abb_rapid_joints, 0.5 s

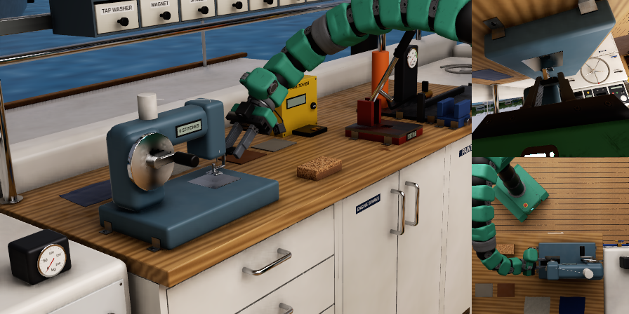R joints 11 24 21 10 39 25 -111, 719 -264 1008, 55 54 -63, -70 71 0, 30. Torso joints 440. Camera 782 1324 1471, -4 -96 -29, -100 6 -5
MoveAbsJ [10.7,23.6,21.2,10.3,39.3,24.6,-110.6], vmax, fine, tool0;
g_MoveTo 29.8;
Set_torso [439.9];

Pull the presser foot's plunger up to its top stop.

MoveAbsJ [11.0,22.9,21.0,10.4,38.1,24.7,-109.3], vmax, fine, tool0;
g_MoveTo 21.3;
